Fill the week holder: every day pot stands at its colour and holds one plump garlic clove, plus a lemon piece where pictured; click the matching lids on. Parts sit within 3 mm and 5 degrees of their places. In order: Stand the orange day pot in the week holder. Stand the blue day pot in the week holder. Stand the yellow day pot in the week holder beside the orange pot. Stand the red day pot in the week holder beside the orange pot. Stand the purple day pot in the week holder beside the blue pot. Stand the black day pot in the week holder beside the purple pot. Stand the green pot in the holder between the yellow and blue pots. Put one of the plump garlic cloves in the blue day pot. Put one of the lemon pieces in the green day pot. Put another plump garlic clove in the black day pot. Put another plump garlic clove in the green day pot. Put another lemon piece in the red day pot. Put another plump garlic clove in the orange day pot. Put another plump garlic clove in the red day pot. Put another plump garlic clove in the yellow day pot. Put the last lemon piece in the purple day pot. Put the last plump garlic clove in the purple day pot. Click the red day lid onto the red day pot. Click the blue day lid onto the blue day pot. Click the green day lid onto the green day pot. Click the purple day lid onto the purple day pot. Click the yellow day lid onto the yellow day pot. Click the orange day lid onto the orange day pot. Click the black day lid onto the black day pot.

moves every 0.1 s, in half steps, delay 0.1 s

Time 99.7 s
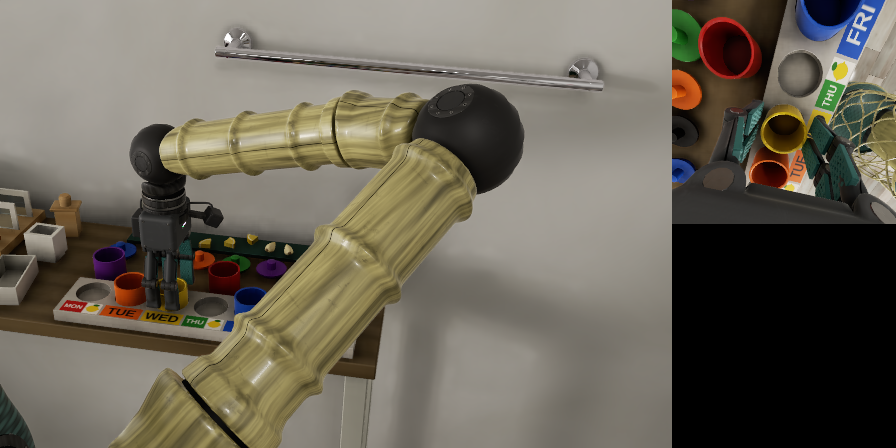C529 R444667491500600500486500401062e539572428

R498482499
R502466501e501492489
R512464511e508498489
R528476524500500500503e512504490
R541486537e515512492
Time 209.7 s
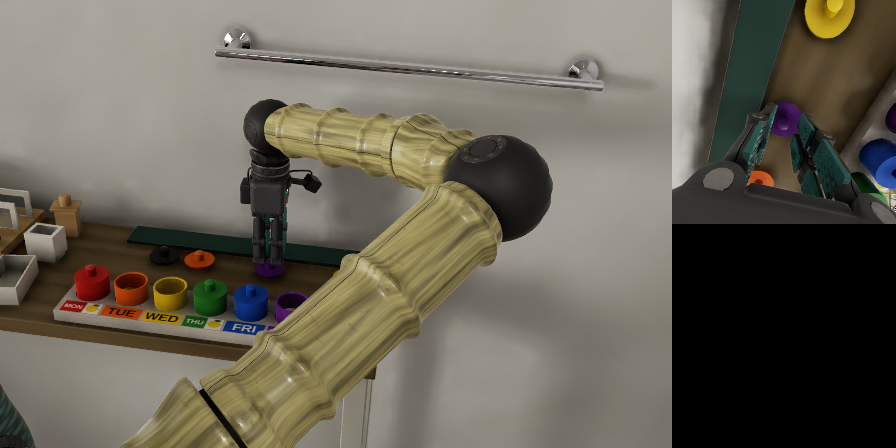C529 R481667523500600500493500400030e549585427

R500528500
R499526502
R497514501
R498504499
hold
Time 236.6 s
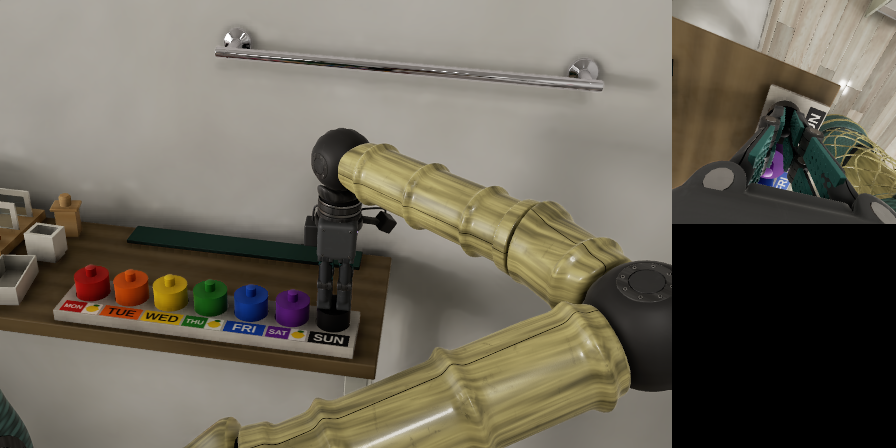C529 R509661481500600500493500400010e576596382

R498498499e502504501
R498496499
hold
hold
R500500500
hold
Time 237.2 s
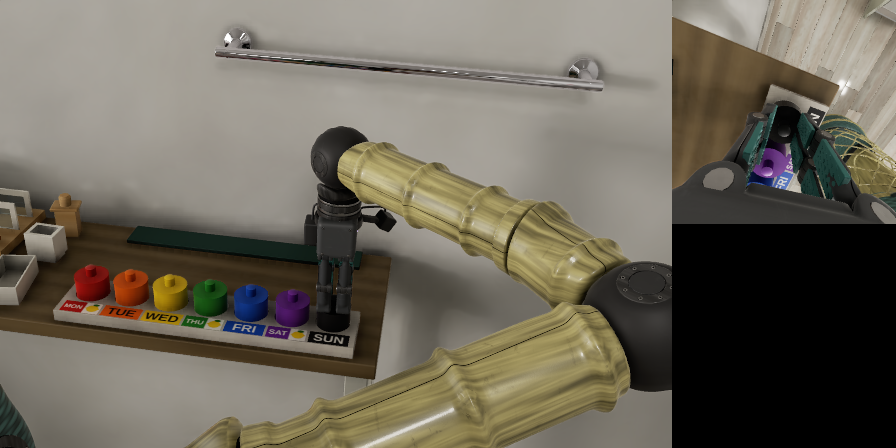C529 R509661481500600500493500400030e576596382

hold
R498480499
R499458497500500500530
R497438489
R495426479500500500540
R494422463500500500540e503492472
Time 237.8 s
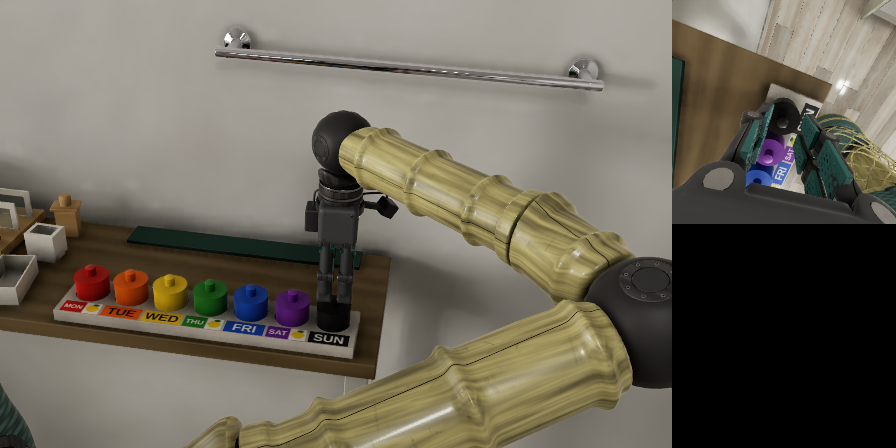C529 R509653480500600500493500400049e575593380

R491422448500500500540
R491432439
R489446435
R489464443
R492478455
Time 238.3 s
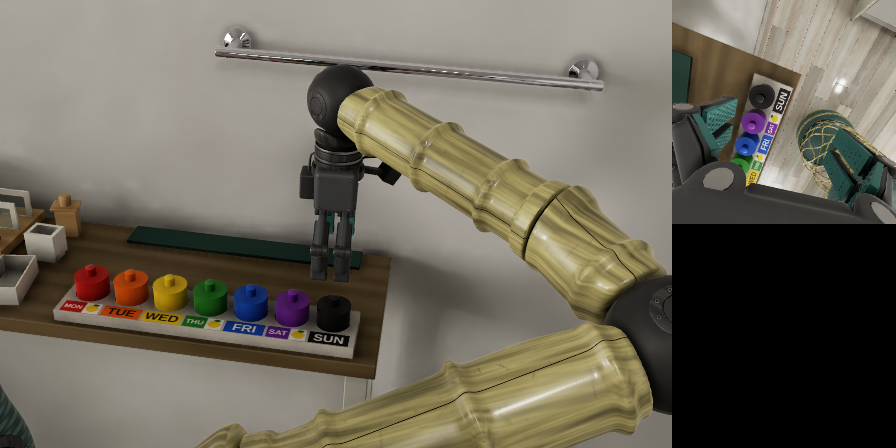C529 R506633465500600501493501400112e577593368

R494490472
R497496485
hold
R498500499
hold
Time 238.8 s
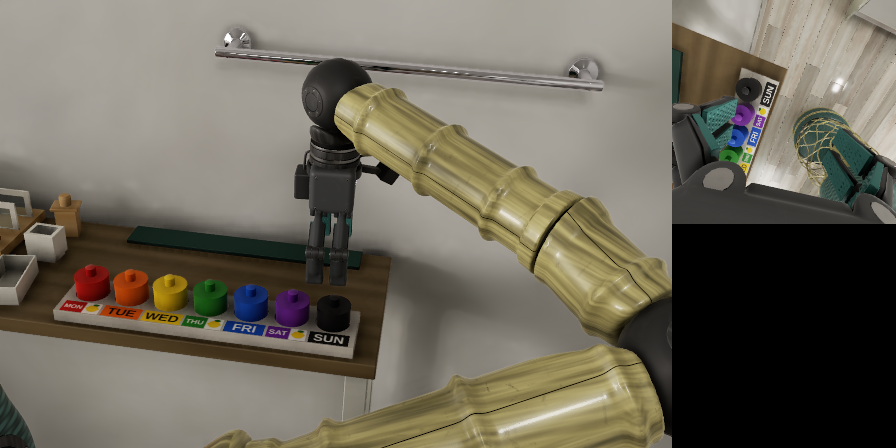C529 R506631459500600500493501400112e578594366

hold
hold
hold
hold
hold
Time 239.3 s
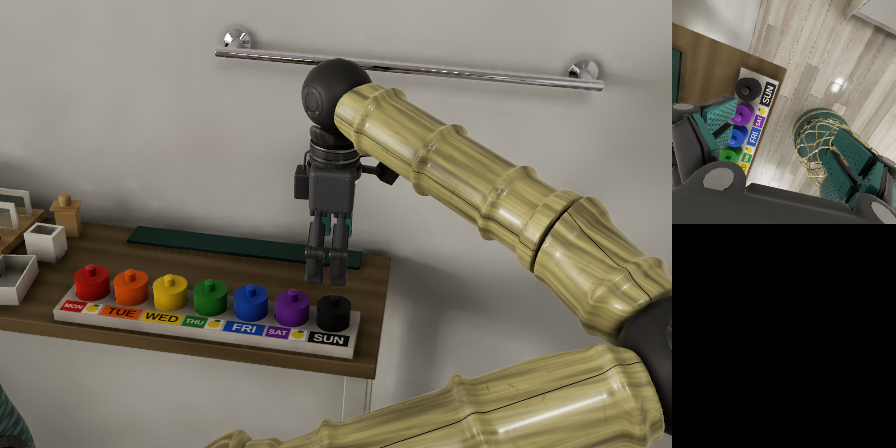C529 R506631459500600500493500400112e578594366

hold
hold
hold
hold
hold
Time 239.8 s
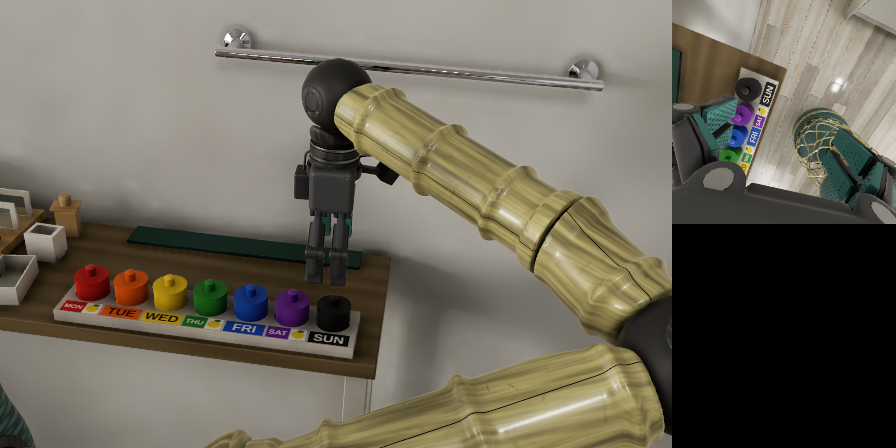C529 R506631459500600500493500400112e578594366

done
